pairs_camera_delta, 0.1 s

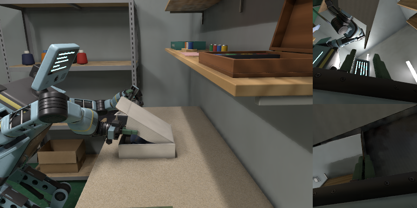R -102 135 1098, 99 10 -2, 5 -37 93, 3. L -181 -48 1330, -21 12 -97, 54 -82 -22, 42. Base. Camera 561, -1 -96 -27

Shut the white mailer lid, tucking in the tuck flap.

R: position x=+0 y=+0 z=+0 rotation rx=+0.2 ry=+0.0 rz=+0.0 grip=+2 | L: position x=+0 y=+3 z=-16 rotation rx=+0.0 ry=-0.1 rz=+0.5 grip=-12
